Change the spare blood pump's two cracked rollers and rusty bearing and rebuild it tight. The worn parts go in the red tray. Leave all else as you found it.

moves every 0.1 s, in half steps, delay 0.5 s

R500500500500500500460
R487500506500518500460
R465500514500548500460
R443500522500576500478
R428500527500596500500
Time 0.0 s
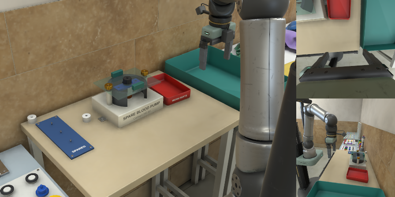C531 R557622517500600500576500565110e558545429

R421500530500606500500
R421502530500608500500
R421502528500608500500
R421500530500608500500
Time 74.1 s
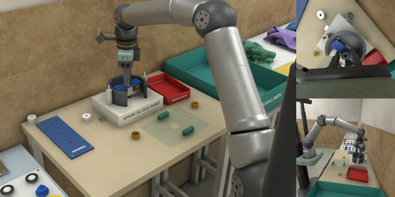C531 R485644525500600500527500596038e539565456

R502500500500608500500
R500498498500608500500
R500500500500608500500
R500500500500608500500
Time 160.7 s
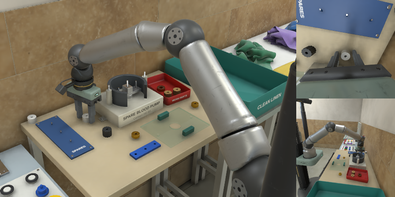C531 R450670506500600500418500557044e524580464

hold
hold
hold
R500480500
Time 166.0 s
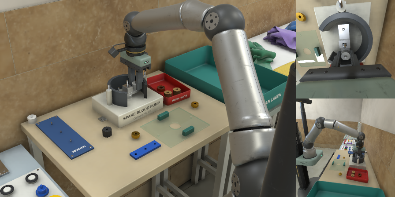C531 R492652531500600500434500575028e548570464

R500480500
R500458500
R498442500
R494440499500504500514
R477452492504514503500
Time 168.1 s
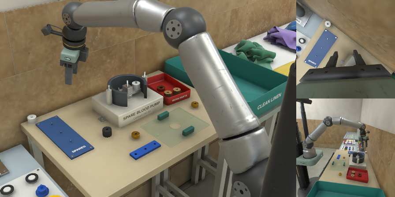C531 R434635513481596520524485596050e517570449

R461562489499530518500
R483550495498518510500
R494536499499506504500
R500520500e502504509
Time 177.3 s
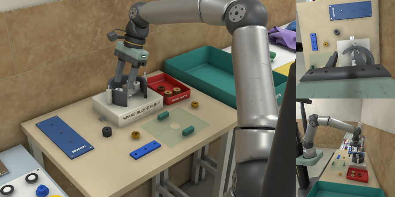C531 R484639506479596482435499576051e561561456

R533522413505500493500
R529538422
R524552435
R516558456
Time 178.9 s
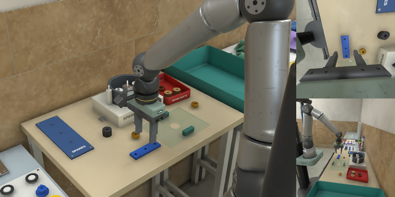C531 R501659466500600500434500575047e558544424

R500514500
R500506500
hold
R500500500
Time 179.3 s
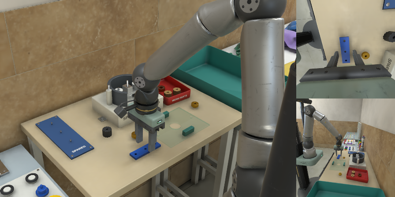C531 R501668466500600500434500575045e557547432

R502500500500500500460
R500500500500500500460
R500500500500500500460
hold
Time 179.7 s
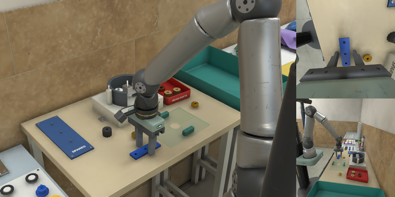C531 R501671466500600500434500575045e556548434

hold
hold
hold
hold
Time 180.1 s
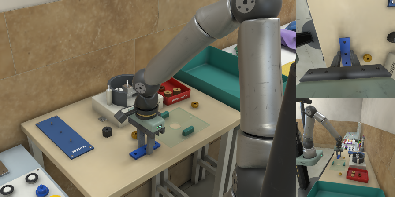C531 R501671466500600500434500575029e556548434

R500480500
R500460502
R499440508
R495428515
R492420529
R487418548
R481428568
R479440579
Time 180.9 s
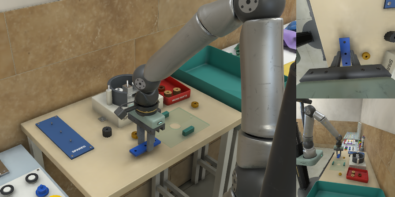C531 R501665467500600500434500575029e558545428

R477456589
R476468595
R473480599
R475486599e486548585
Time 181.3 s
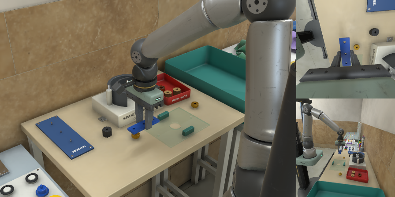C531 R499649473500600500434500575029e559544423

R475492599
R475498597
R476504585
R482510572
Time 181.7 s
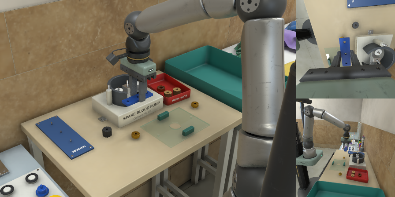C531 R493637495500600500434500575029e558551441

R487514546
R494518523
R496512509
R499506504
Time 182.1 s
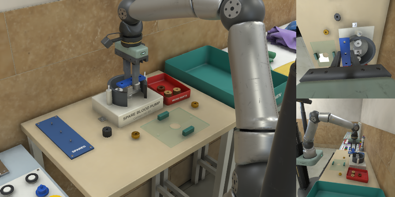C531 R488636514500600499434500575029e554560454

hold
hold
hold
R500500500
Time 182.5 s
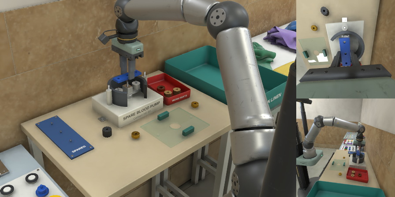C531 R485639525500600500434500575029e549568463

R500504500
R500508500
R500510500
R500510500
R500510500
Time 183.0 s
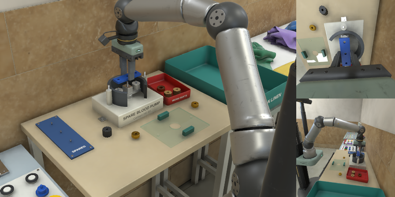C531 R485640526500600500434500575029e549568463

R500512500
R500512500
R500512500
R500510500
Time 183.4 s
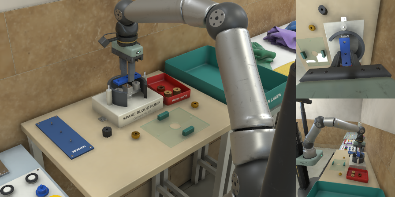C531 R485642526500600500434500575029e549569463

R500512500
R500512500
R500510500
R500510500
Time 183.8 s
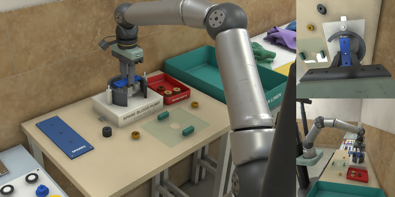C531 R485644526500600500434500575029e549569464

R500510500
R500508500
hold
R500500500
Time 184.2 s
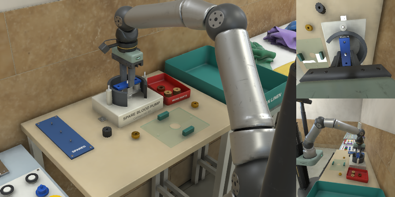C531 R485647526500600500434500575029e549570464

hold
hold
hold
hold
hold
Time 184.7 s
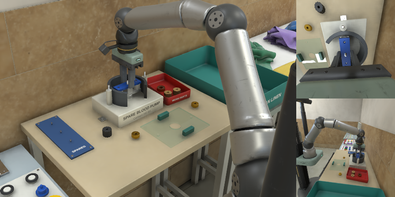C531 R485647526500600500434500575029e549570464

R500500500500500500510
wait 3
R500496500
R500478500
R498462498
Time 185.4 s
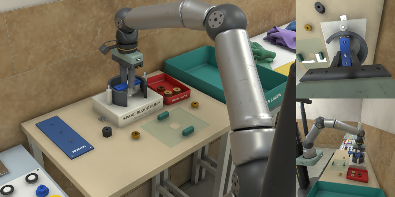C531 R485647526500600500434500575039e549570464

R494460487500498498500
R489466471500492498512
R481474450500488500500
R475482430498486500500
R467490416498484500500
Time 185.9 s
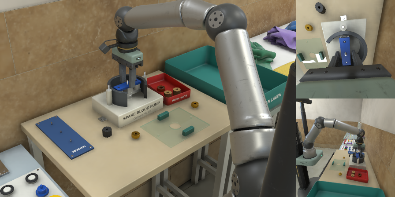C531 R485644526500600500434500575039e549569463

R466498410500482500500
R467510408500482500500
R468524412500482500500
R471544427500482500500
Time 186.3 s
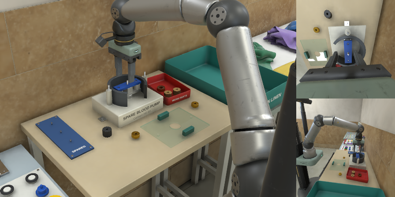C531 R482637517500600500429500571051e549563457

R478560443498484500500
R485566462498486502500e493512517
R492560480500488502500e496516522
R498546491
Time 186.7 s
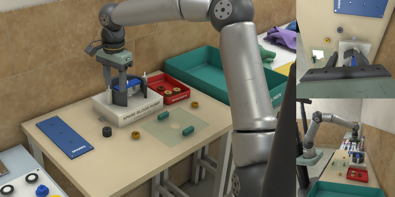C531 R475638497500600500420500560051e548557449

R498532498
R500516500
R500506500
hold
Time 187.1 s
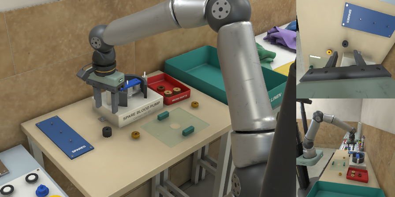C531 R470651486500600500414500550051e546559451

hold
R500514500500500500494
R500532500
R502542500
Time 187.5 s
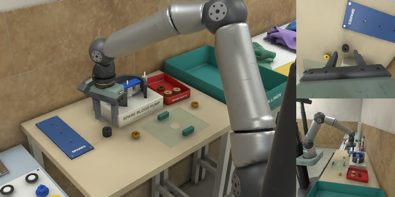C531 R470657486500600500413500549051e545560453

R502544500
R500538500
R500530500
R500516500
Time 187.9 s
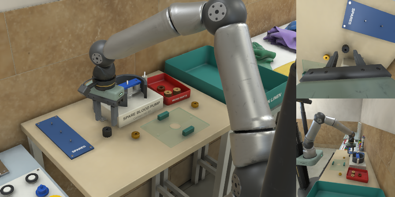C531 R470661486500600500413500549045e544561454

hold
R500500500
R500500500500500500460
R500500500500500500460
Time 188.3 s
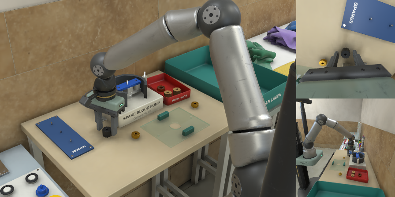C531 R470669486500600500413500549045e543564457

R500500500500500500470
hold
hold
hold
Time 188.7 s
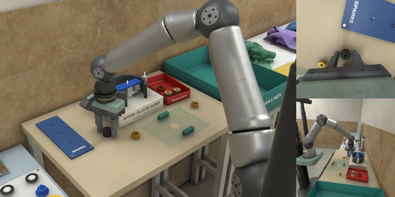C531 R470670486500600500413500549030e542565457

R500480500
R500460500500498500500
R502438502500494500500
R504422509500488498500
R508408520500484500500
R512406535500484500500
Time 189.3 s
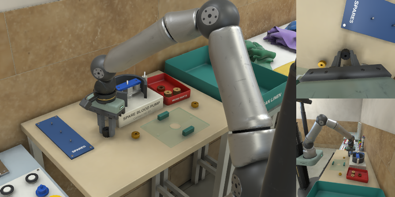C531 R470669486500600500413500549027e542565457

R520416555498484500500
R525430570498482500500
R533450586500482500500
R535466592502482500500e515528539
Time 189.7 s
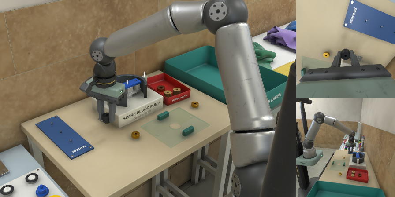C531 R471652488500600500409500542027e547559451

R535482594500484500500
R534494590500486500500
R525508572502488500500
R519518552502490500500
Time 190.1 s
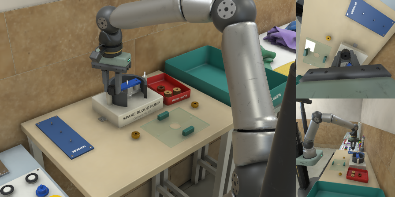C531 R477636503500600500404500529027e551560454

R511524529
R504526509500498498500
R500518502
hold
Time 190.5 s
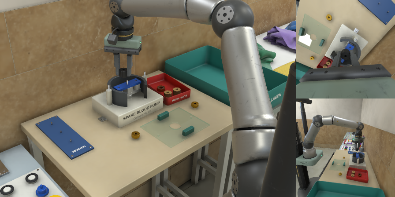C531 R484634522500600500402500518027e552568463

R500502500
hold
hold
hold
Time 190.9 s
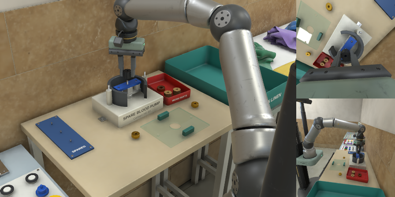C531 R485639526501600500401501515027e552571466

R498504498
R498508500
R500510500
R500512500
R500512500
R500512500
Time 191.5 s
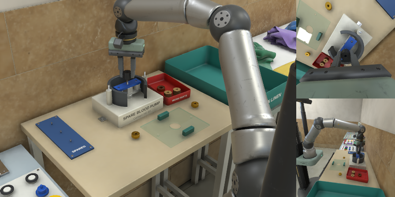C531 R485639526501600500401500515027e552571466

R500510500
R500510500
R500510500
R500510500
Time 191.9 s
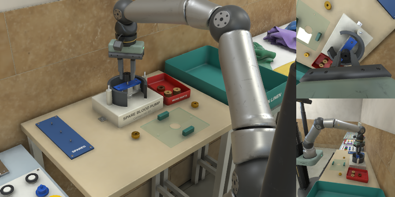C531 R485641525501600500401501515027e552572466

R500508500500500500500
hold
hold
R500508500500546500500
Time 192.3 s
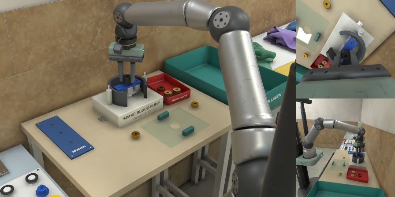C531 R485644525501600500401501515027e552572467

R500508500500592500500
R500508500500608500500
R500508500500610500500e484490487
R500508500500610500500e484490487
R500508500500610500500e480490486
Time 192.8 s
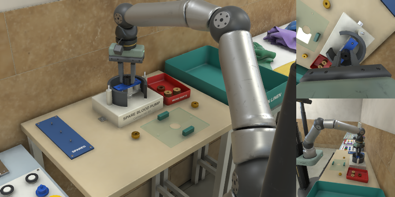C531 R485644525500600500402500520027e551571466

R500508500500610500500e480490486
R500508500500610500500e478490486
R500508500500610498500e478492486
R500508500500610498500
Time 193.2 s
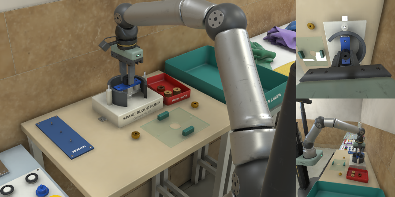C531 R485644525500600500439500579027e549569463

R500508500500612500500
R500508500500612500500
R500508500500610498500
R500508500500610498500
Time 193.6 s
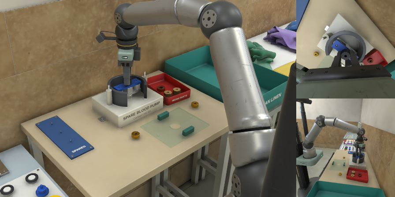C531 R485644525500600500527500596027e543566459

R500508500500610500500
R500508500498610500500
R500508500498610500500
R500508500500610500500e483500493
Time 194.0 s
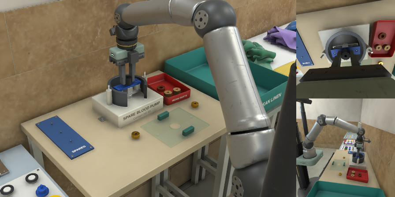C531 R485644525500600500590500544027e539564455

R500508500500610500500
R500508500498610500500
R500508500498610500500
R500508500498610500500
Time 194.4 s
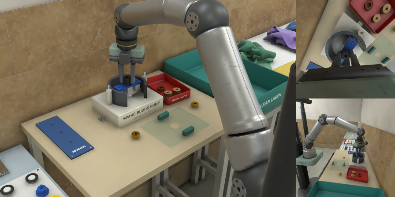C531 R485644525500600500593500463027e534564452

R500508500498610500500
R500508500498602500500
R500508500500564500500
R500508500500524500500
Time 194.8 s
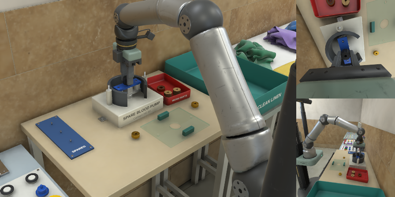C531 R485644525500600500536500407027e530564450

hold
hold
R500500500
hold
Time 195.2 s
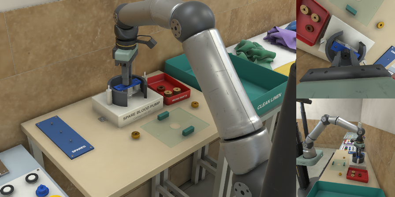C531 R485644525500600500462500408027e526564447

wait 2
R500500500500500500511
hold
R500500500500498500500
R500504500498464500500
R500508500498424500500
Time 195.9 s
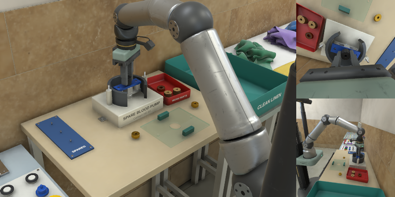C531 R485644526500600500457500410027e525564447

R500506500500404500500
R500502500500398500500
R500500500500398500500
R500500500500398502500
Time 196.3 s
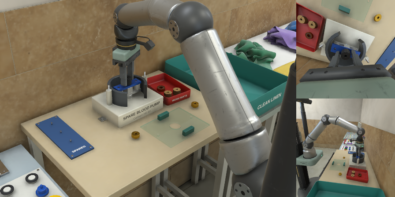C531 R485644525500600500461500408038e526564448

R500500500500398502500
R502500500500398500500
R500500500500398500500
R500500500500398500500e523504517
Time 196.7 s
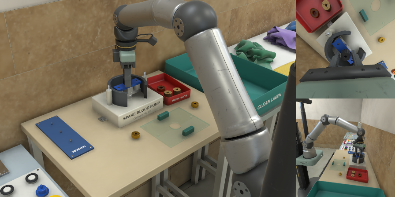C531 R485645525500600500533500406038e530564450

R500500500500398500500
R500500500500398500500
R500500500500398500500
R500502500500398500500
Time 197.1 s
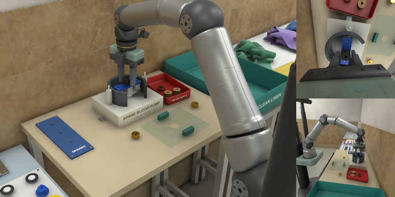C531 R485645525500600500590500457038e534564452

R500500500500398500500
R500500500500398500500
R500500500500398500500
R500500500500398500500e521510518
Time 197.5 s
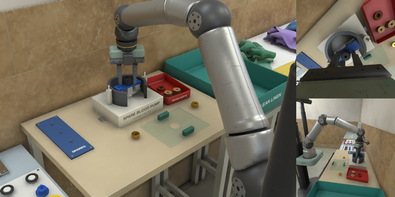C531 R485645525500600500597500524038e537564455

R500500500500396500500
R502502500500398500500
R500500500500398500500
R500500500500398500500
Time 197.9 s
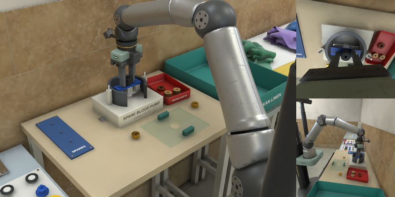C531 R485645525500600500544500590038e542566458

R500500500500398500500
R500500500500400500500
R500500500500434500500e515512515
R500502500500476500500
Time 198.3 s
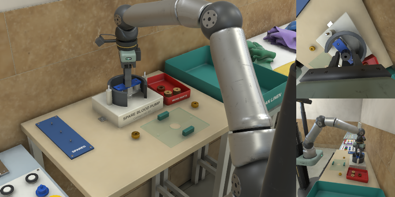C531 R485645525500600500467500594038e547568462

hold
R500500500500500500462
hold
hold
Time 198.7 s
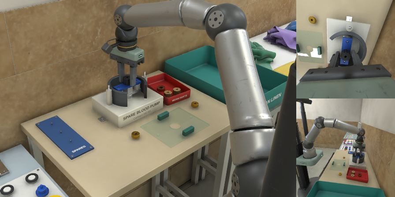C531 R485645525500600500412500547038e550571465

hold
R500500500500504500500
R500500500500536500500
R500500500500576500500
